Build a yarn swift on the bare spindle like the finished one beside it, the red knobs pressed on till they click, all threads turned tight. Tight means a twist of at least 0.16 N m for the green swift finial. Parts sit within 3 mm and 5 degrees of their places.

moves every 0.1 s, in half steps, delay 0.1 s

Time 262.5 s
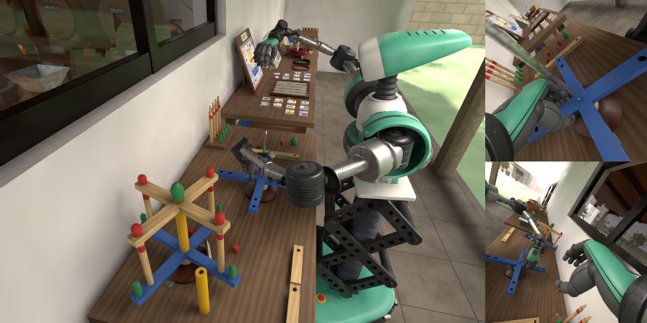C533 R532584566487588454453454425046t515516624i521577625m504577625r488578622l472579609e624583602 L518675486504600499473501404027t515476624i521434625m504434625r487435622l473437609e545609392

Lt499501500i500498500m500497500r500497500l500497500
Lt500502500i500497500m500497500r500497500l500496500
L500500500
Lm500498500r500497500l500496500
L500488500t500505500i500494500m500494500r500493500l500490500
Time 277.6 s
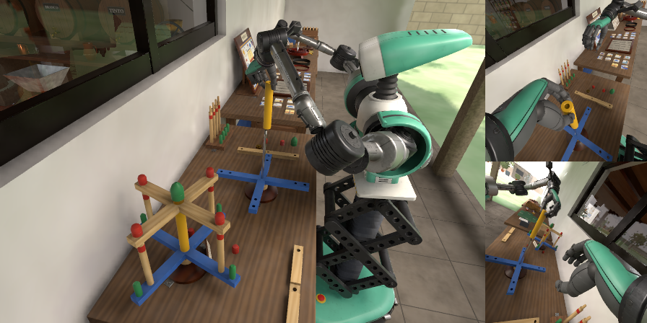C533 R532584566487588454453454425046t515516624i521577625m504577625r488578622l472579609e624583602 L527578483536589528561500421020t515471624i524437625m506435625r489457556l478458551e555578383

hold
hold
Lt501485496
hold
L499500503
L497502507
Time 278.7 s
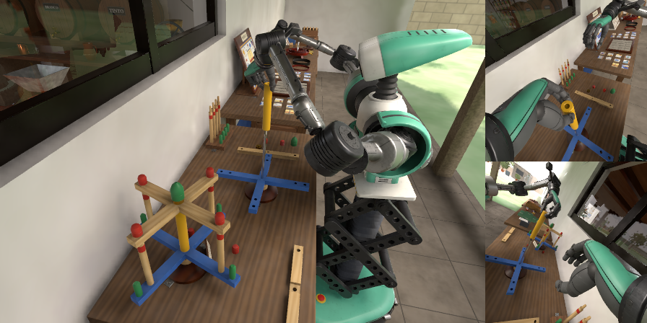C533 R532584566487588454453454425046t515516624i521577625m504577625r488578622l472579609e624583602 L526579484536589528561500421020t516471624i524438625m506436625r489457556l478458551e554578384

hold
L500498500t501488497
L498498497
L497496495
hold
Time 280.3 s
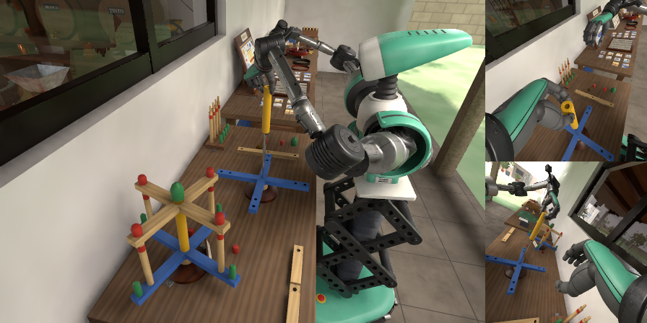C533 R532584566487588454453454425046t515516624i521577625m504577625r488578622l472579609e624583602 L526582482536589528561500421020t515471624i524438625m506436625r489457556l478458551e555580382

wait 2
Ri500501500
Rt500495501i500507501m500503500r500497499
Rt500485501i501514501m501512501r500479490l502489499
Rt500477500i502523500m501522501r501465470l506468487
Rt500477498i502521498m502524500r502467455l507460465
Ri502514498m502518499r502483459l504473454
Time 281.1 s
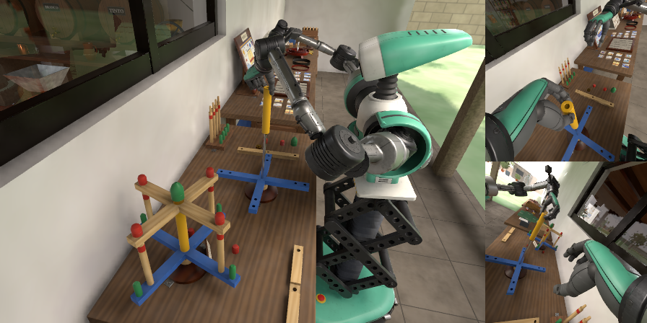C533 R532584566487588454453454425082t515498625i523597627m505593627r489549602l476557603e624583602 L526582482536589528561500421020t515471624i524438625m506436625r489457556l478458551e555580382

Ri501505498r501496477l501490466
Rl500500486
Rr500501495l501501495
Rl500501497 L502510499
L503534501
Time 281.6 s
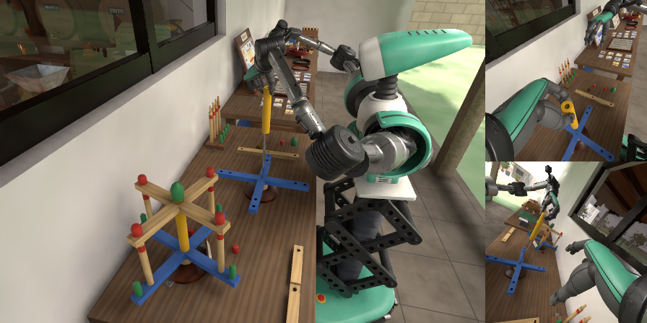C533 R532584566487588454453454425096t515488623i524606624m507607626r490540567l479539560e624583602 L526583482536589528561500421020t515471624i524438625m506436625r489457556l478458551e555580382

Rl500500499 L503562501e507522481
L503582501e510526478
L502590499498500501500
L503594501499500503500
L504596502
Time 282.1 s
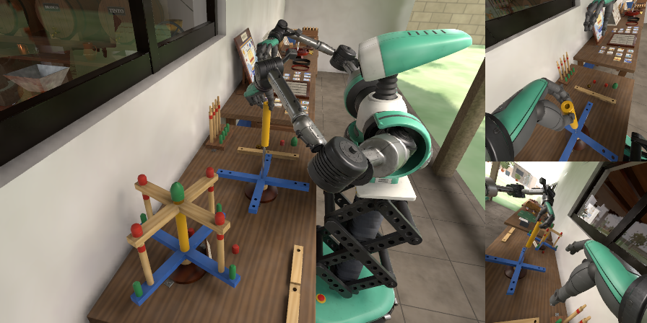C533 R532584566487588454453454425096t515488623i524606624m507607626r490540567l479539560e624583602 L526600483535589527561500421020t516471624i524438625m506436625r489457556l478458551e557587377

L503594501498500501500
L503592501498500501500t501487497e508526486
L503590501e507522489
L503582501499500503500e505522492
L503562501e502516496
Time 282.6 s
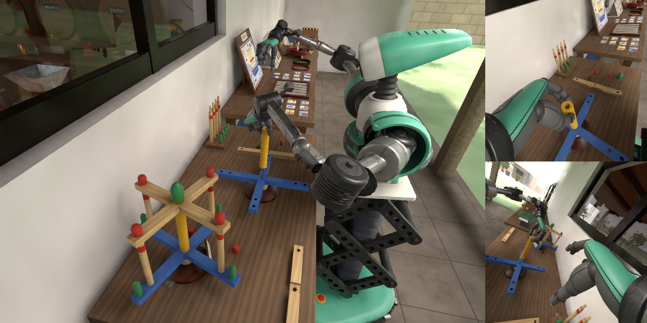C533 R532584566487588454453454425096t515488623i524606624m507607626r490540567l479539560e624583602 L527625483535590527561500420020t516471624i524438625m506436625r489457556l478458551e558595373

L503544501t500489497i499505499
L500532500m500505498
L500524500t500494498i500503499m500503499
L500512500t500499500i500501500m500501500
Lt500501500i500499500m500499500
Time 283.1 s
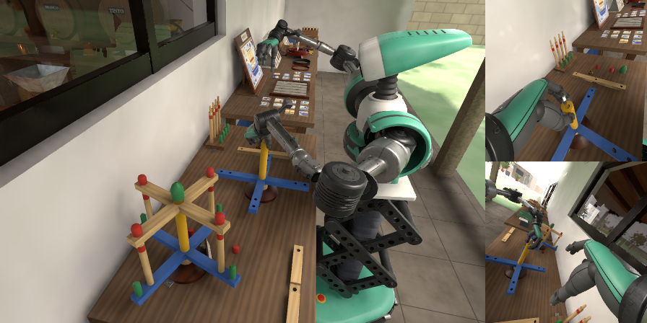C533 R532584566487588454453454425096t515488623i524606624m507607626r490540567l479539560e624583602 L527635483534590527561501420021t515472624i524437625m506435625r489457556l478458551e558597373

L502502499t500501500i500498500m500498500
Lt500502500i500498500m500498500
Lt500502500i500497500m500497500
L500498500t500503500i500497500
Lt500502500i500497500m500499500r500501502l500501501
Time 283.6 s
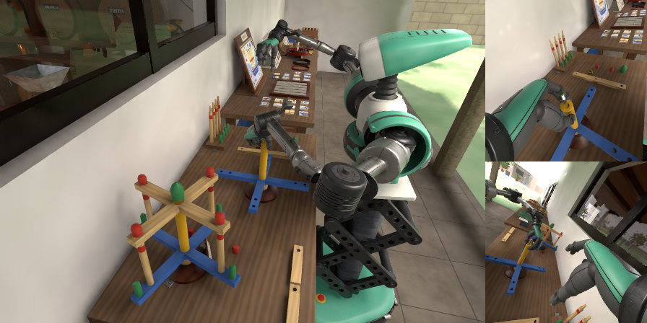C533 R532584566487588454453454425096t515488623i524606624m507607626r490540567l479539560e624583602 L527635483534590526561500421027t515474624i524434626m506431625r489457556l478458551e558597373

Lr500502506l501502505
Li500498500r500502504l500501504
R507506503502504499500t500504501i500491501m500495499 L496490498t500503500i500496500m500496500r501503504l501502504
R525520510503514501500t500510502i500485502m500490500 L488468491t500508500i500491500m500491500r501502504l501502503
R538536519506528501500t500511501i500485501m500488500 L474446481503500501500l501501503
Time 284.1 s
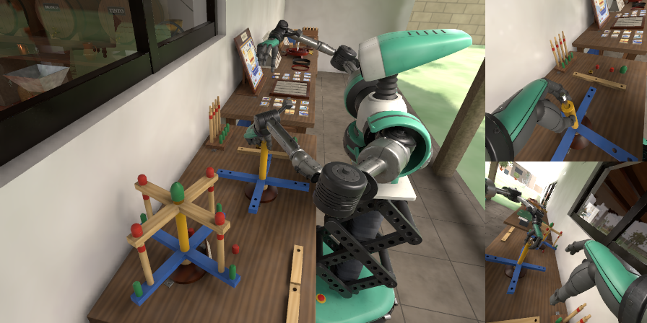C533 R534586567486589456450455426092t515492624i524597625m507602625r490540567l479539560e628585603 L526633482534590526561500421035t515478624i524428626m506428625r490460562l478461556e558596373

R539548525506542501500t500512500i500487500m500487500 L454432472508500505500r500500502
R525552522507552500500t500510500i500489500m500488500 L433430464514498508500r500500502l500500502
R501548516504556500500t500511500i500488500m500488500 L418434459521498511500
R481542512502556499500t500512500i500488500m500488500 L411438456524498511500l500500501
R476544510500554496500t500511500i500490500m500488500 L409440456525498513500r499499501
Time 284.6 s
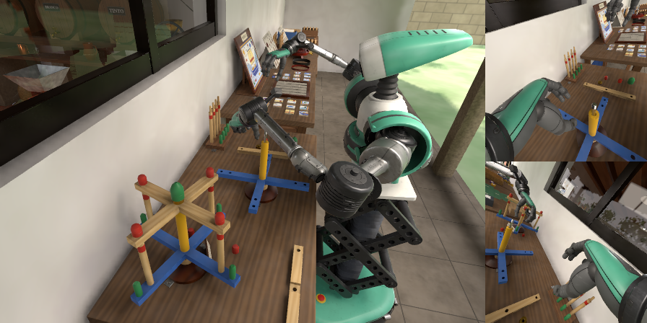C533 R536600572468590471420458457051t515512625i524576626m507581625r490540567l479539560e645600605 L506614473526587541561518423046t515483624i524423626m506423625r491461565l479462559e560596371

R480550510500554496500t500510500i500495500m500489500 L410442457525498513500e493498507
R489560512499552494500t500509500i500497500m500495500 L411442459523498514500
R498572515496550493500t500503500m500496500 L412438461523498514500
R509588518492546491500t500503500 L412440461525500513500
R518600517489542490500t501505499i499497499m500496499r500500499e540534485 L411442459525500513500
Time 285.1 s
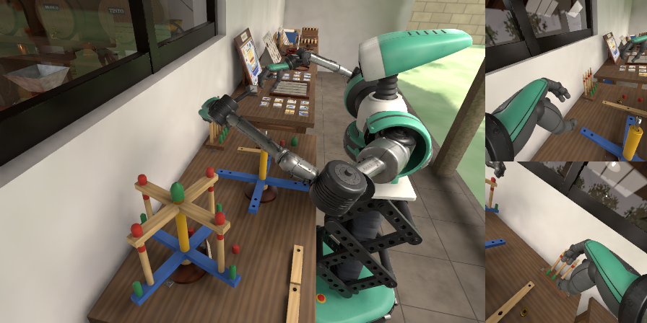C533 R535619576464592482407463498036t515520625i524571625m507572625r490540567l479539560e653609603 L482598463516579559558541430046t515483624i524423626m506423625r490460566l478461559e556597376

R526606519486536490500t500501500i499500500m500499500e549534481 L411442459523498514500
R532608520485532491500t500501500i500501500e547530478 L411442456523498514500
R534608521482530490500e548536475 L413446448527502516500
R535610518482528490500m500501500e543546471 L434468435531506516500e464512560
R534610517483528492500 L477512422532510513500e486548523
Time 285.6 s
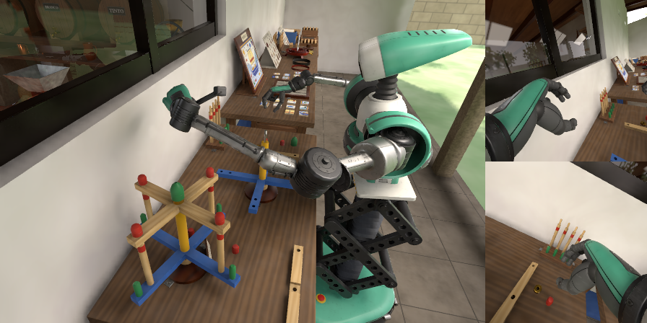C533 R543647581466591478408473529034t515522624i524572625m507571625r490540566l479539559e665619596 L462586450508564576549564441046t515483624i524423626m506422625r490460566l478461559e546597390

R534610517484530493500 L522552418529514508500e512578481
R534604517483530496500 L553566422522514505500e534588453
R519592519485528498500 L569568433514514500500e547586447
R490564525492524498500 L577560435505510497500e557574443
R459536528497518499500 L579550430499506494500e565556441
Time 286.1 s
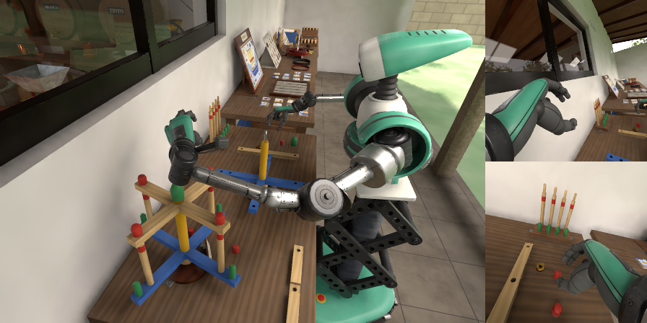C533 R547669585463589475417480552034t515522625i524572625m507571625r490540566l479539559e670627591 L475600433515553584542573446046t515483624i524423626m506422625r490460566l478461559e554618380

R440508525502512499500 L578536421492500491500e573534436
R436492521506510499500 L577522416485496488500e576512434
R436486521507508500500i500499500 L576508415481492484500e581490433
R437486520507508500500e428462536 L569498422478492483500e568478446
R442486520506508501500e431458529 L551494442480492487500e551480464
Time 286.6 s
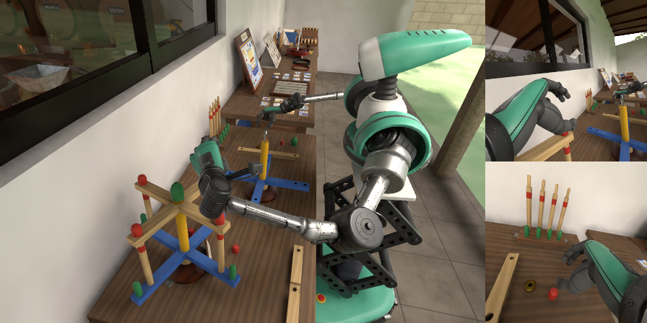C533 R529668592462591482422479559034t515522625i524571625m507571625r490540566l479539559e652621600 L495605410517562577552561440046t515483624i524423626m506422625r490460566l478461559e574620364

R445488522506508501500e443486514 L534496460485494491500e533488477
R445490525504508500500e450534498 L520498478491496494500e518492487
R440490521506508499500 L509498492
R433488518506506499500
R432488519507506500500
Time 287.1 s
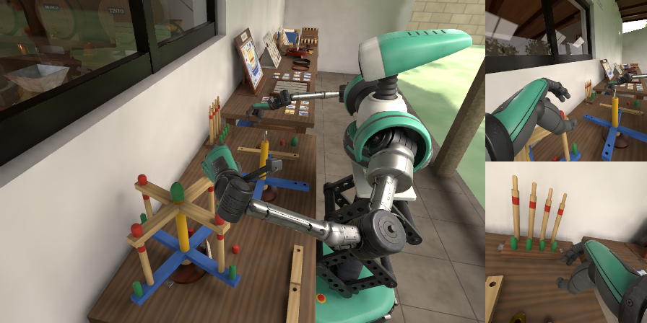C533 R513666599462592489426476563034t515522625i524571625m507571625r490540566l479539559e637629600 L499605406517565574556556438046t515483624i524423626m506422625r490460566l478461559e579618360

R434488520504508500500
R434490520504508500500
R425496523504506495500
R415506527504504491500
R420508524502502492500
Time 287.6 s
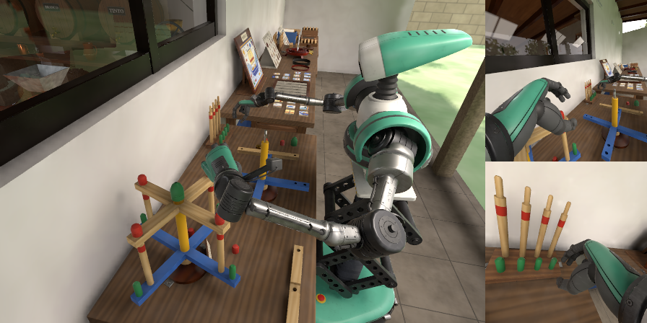C533 R496665604465593494428477566034t515522625i524571625m507571625r490540566l479539559e616638593 L499605406517565574556555438046t515483624i524423626m506422625r490460566l478461559e579618360

R435508517500500493500
R462504512
R487500506
hold
hold
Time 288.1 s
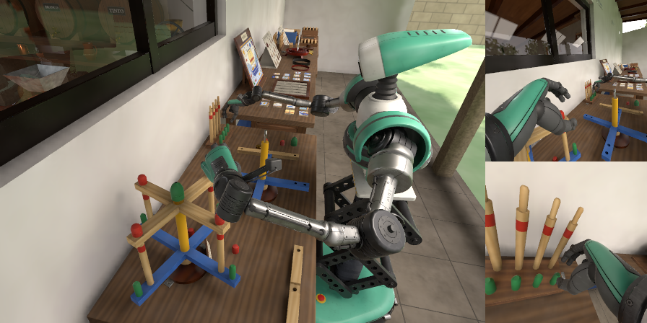C533 R487666607468595494427480565034t515522625i524571625m507571625r490540566l479539559e605638588 L499605406517565574556555438046t515483624i524423626m506422625r490460566l478461559e579618360

R497522499
R495544496501502502500t500503500i500497500m500497500
R497556495i500499500m500499500
R500548500t501510498i500496499m500496499r500500499l500500499
R500528500t500501500i500499500m499500500r500500501l501500500
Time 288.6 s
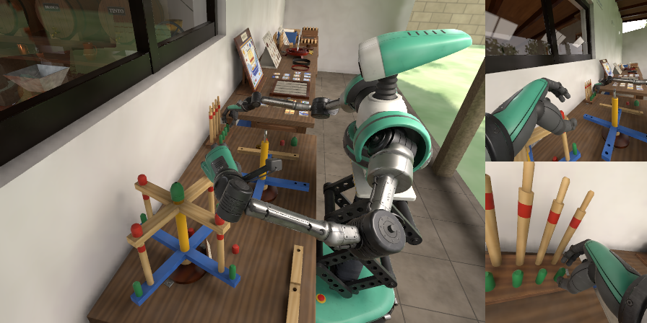C533 R486676606467594494428479566025t515528624i524568625m507569625r490540565l479539559e605641586 L499605406517565574556555438046t515483624i524423626m506422625r490460566l478461559e579618360

Rt500507498i500496499m500496499r500500499l500500499
Rt499497501i500500501m500499501r500500501l500500501
Rt500502500i500499500m500499500r500500499l500500501
Rt501507498i499497499m500497499r500500498l500500498
Rt500503500i500496500m500496500r500500501l501500500
Rt500502501m500494501r500500501
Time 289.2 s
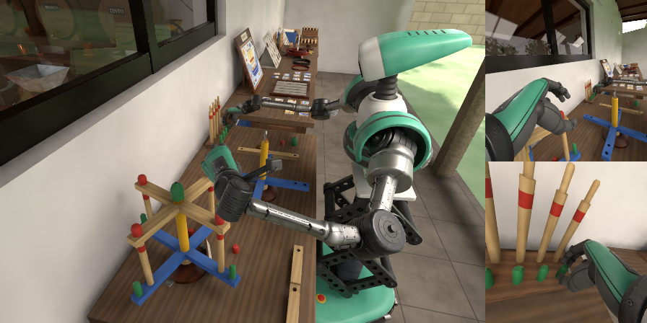C533 R486677606467594495428479566016t515533623i523564625m506564625r490540565l479539559e605642586 L499605406517565574556555438046t515483624i524423626m506422625r490460566l478461559e579618360

Rm500497501
Rt500502501i500496500m500495500
Rt500504500i500495500m500496500
Ri500495500
Rt500508498i499498499m500498499r500500499l500500499
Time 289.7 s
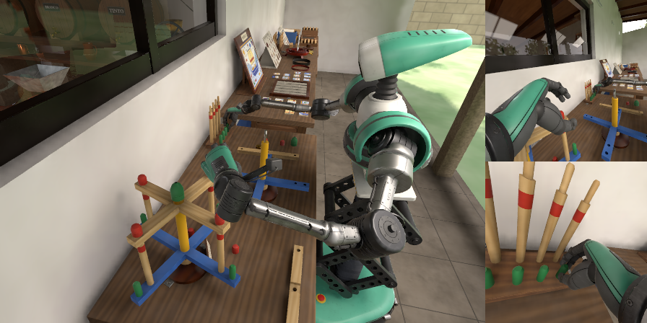C533 R486676606467594495428479566012t515533625i524561626m506560626r490540566l479539559e605642586 L499605406517565574556555438046t515483624i524423626m506422625r490460566l478461559e579618360

Rt501515495i499495498m500495497r500500497l500500498
R500498500t502519493i498493497m499493496l500500497
R500486500m499492496r500500497
R500470500i498491497m499491496r500500497l501501497
R500462500r500500497
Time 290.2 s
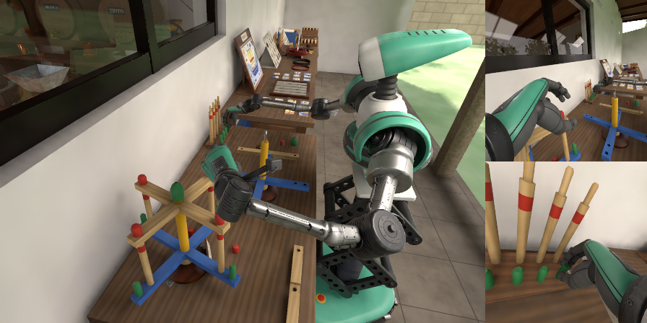C533 R486674606467594495428479566010t515536624i523561625m506560625r490540562l479539556e605641586 L499605406517565574556555438046t515483624i524423626m506422625r490460566l478461559e579618360

R500464500r500500497l501501498e499484510
R500478500r500500497l500500498
hold
Rr500501497l500500498
hold
R502494499500498500500
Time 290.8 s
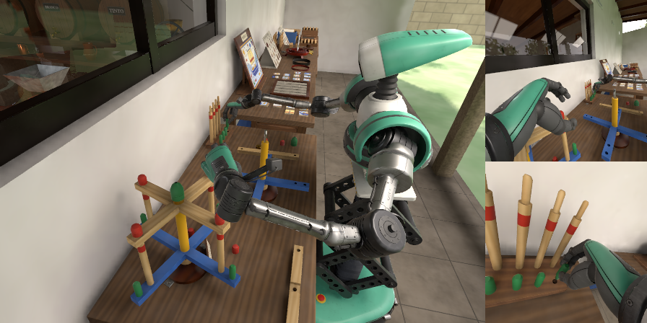C533 R486669606467594495428479566010t515536624i523561625m505560625r490540558l479540553e605639588 L499605406517565574556555438046t515483624i524423626m506422625r490460566l478461559e579618360

R508474495500488500500r499501499l500501499
R517448489500476500500
R523422476500464500500
R528408461500454500500t501516494r500502499l500501499
R527416438498448501500
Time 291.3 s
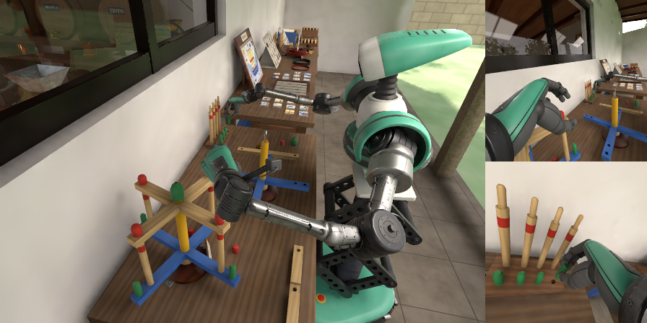C533 R490657603469594489417478551010t515536624i523561625m505560625r490541557l478541551e610634593 L499605406517565574556555438046t515483624i524423626m506422625r490460566l478461559e579618360

R525434416497450499500
R518466397497456499500
R511488389496462500500
R507506383496466500500
R505508384496470500500
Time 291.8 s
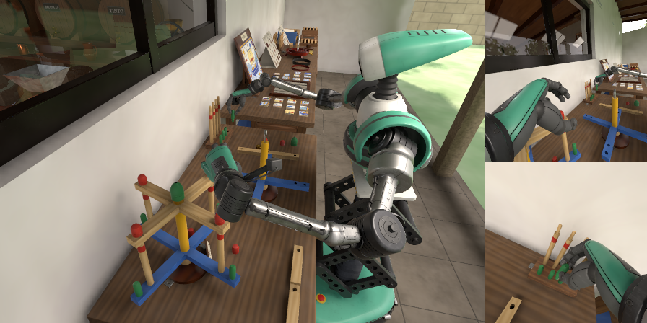C533 R495647578475594476404479515010t515536624i523561625m505560625r490543556l478542551e611633594 L499605406517565574556555438046t515483624i524423626m506422625r490460566l478461559e579618360

R507512383494472499500
R508512384494472499500e481514484
R506512385497470499500
R505510386497470499500
R506510385496470500500
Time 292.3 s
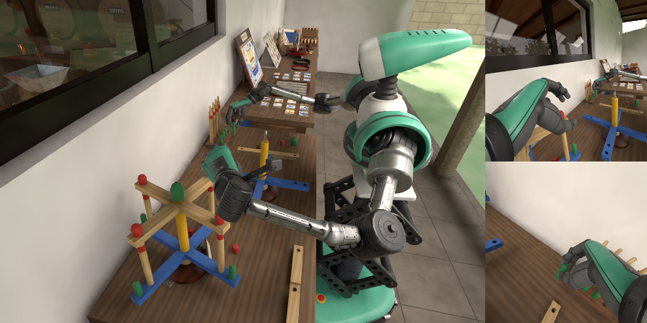C533 R497650548483593469403479490010t515536624i523561625m505560625r490543556l478542551e605638589 L499605406517565574556555438046t515483624i524423626m506422625r490460566l478461559e579618360

R506512385496472500500
R506512385496472498500
R506512385496472498500
R506510385497472499500
R505512384497470499500
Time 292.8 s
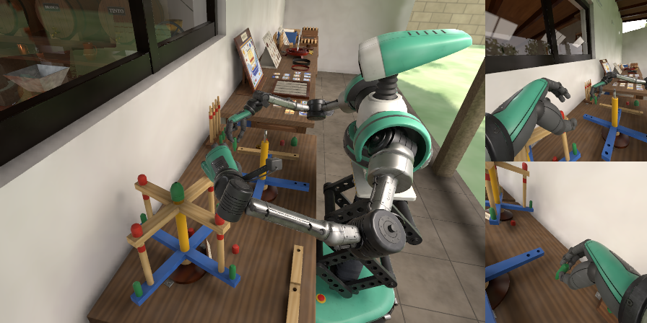C533 R499653518493592463408480466010t515536624i523561625m505560625r490543556l478542551e595642579 L499605406517565574556555438046t515483624i524423626m506422625r490460566l478461559e579618360

R501512384497468499500
R490512393498466501500
R463514426505464504500
R439514463511462507500
R435510494511466510500
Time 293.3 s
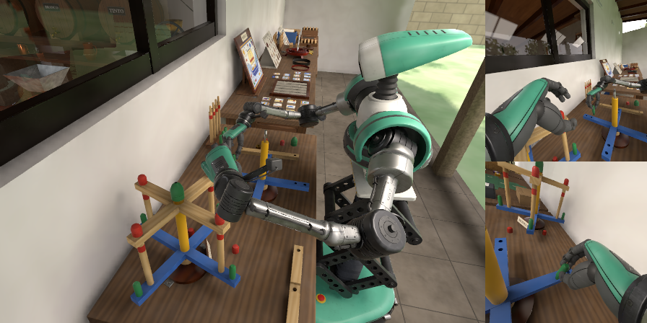C533 R495657493504593464423480440010t515536624i523561625m505560625r490543556l478542551e580640563 L499605406517565574556555438046t515483624i524423626m506422625r490460566l478461559e579618360

R447506509509476511500
R470502512505488508500
hold
hold
hold
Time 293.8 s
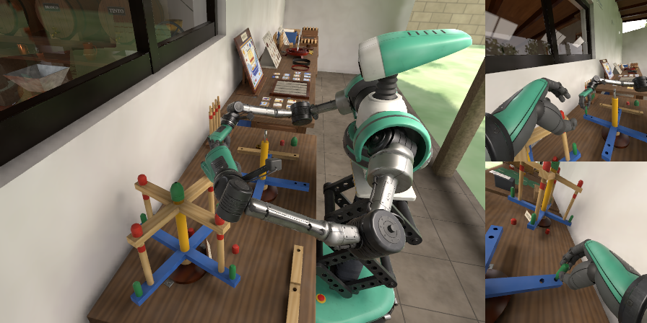C533 R486658494503595470434479428010t515536624i523561625m505560625r490543556l478542551e574635557 L499605406517565574556555438046t515483624i524423626m506422625r490460566l478461559e579618360

R499502503t500516494i499490496
R499506503
R499508503
R500508500
R500508500
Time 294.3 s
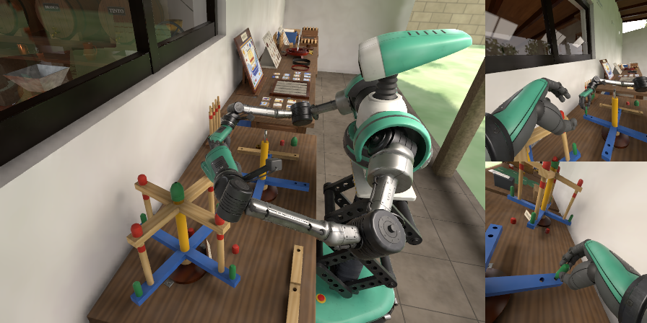C533 R486659494503595470434479428009t514535624i524559624m505560625r490543556l478542551e575636557 L499605406517565574556555438046t515483624i524423626m506422625r490460566l478461559e579618360

R500510500
R498512501500500496500
R497512499499500491500
R496514500498500489500
R494516501497500488500
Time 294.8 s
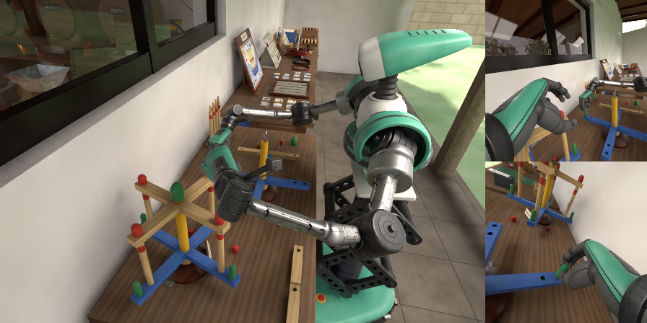C533 R485662494507595469433481428009t514535624i524559624m505560625r490543556l478542551e574636555 L499605406517565574556555438046t515483624i524423626m506422625r490460566l478461559e579618360

R494518501497500488500
R496518500498500489500
R498520501499500494500
R501522502500500496500t503516494i498493497
R504524500
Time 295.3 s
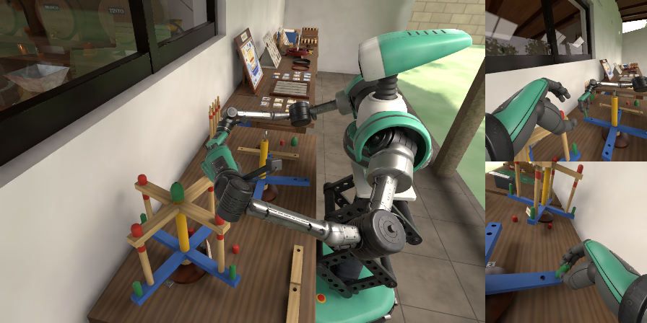C533 R484667495515593467432486428009t514535624i524559624m505560625r490543556l478542551e572634551 L499605406517565574556555438046t515483624i524423626m506422625r490460566l478461559e579618360

R503524498
R502518499
R503508501
R503500501502500503500
R504492500504500510500
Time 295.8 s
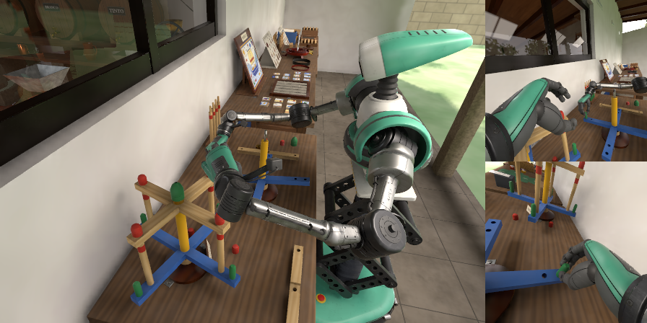C533 R485669494515593467432486428009t515536624i524560624m505559625r490543556l478542551e572635551 L499605406517565574556555438046t515483624i524423626m506422625r490460566l478461559e579618360

R504484500503500512500
R505478497501500513500
R505476497503500512500
R505480497502500511500e507500519
Rt500515495m501491496
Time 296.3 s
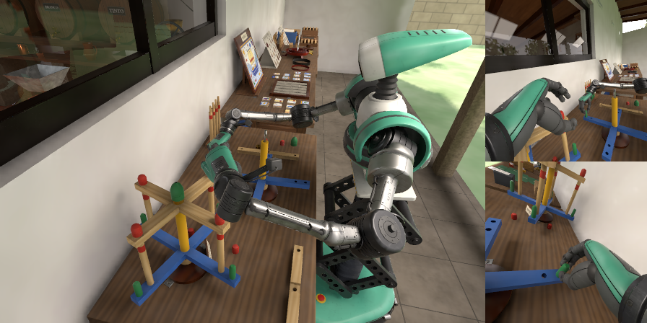C533 R486665494504595470434480428009t515536624i524560624m505559625r490543556l478542551e575637556 L499605406517565574556555438046t515483624i524423626m506422625r490460566l478461559e579618360

hold
hold
R500498500
hold
hold
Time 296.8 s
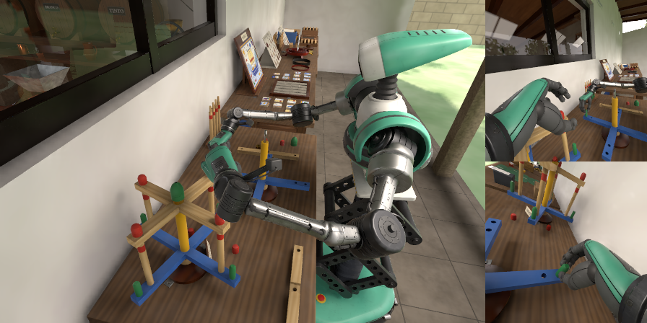C533 R486664494504595470434480428009t515535624i524560624m507559625r490543556l478542551e575637557 L499605406517565574556555438046t515483624i524423626m506422625r490460566l478461559e579618360

Rt500512496i499494498m499494497
Rt500504499i500498499m500498499
Rt500499500i500501500m500501500
Rt500498500i500501500m501501500
Rt500498500i499502500m500502500
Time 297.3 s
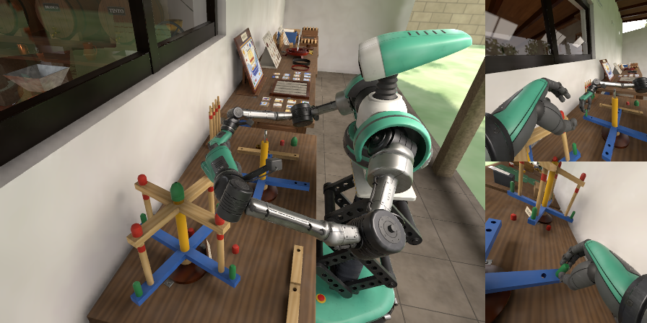C533 R486664494504595470434480428013t515533624i524562624m507561625r490543556l478542551e575637557 L499605406517565574556555438046t515483624i524423626m506422625r490460566l478461559e579618360

Rm500502500
Rt500499500i500502500
Ri500501500
R501496502t500498500i500502500m500502500
R501474509t500491500i500508500m500508500r500499502l500499501
R498452520500502500500i500507501m500508500r500498506l501498505
R497452549498516497500t500493500i500505501r500499505l500498504
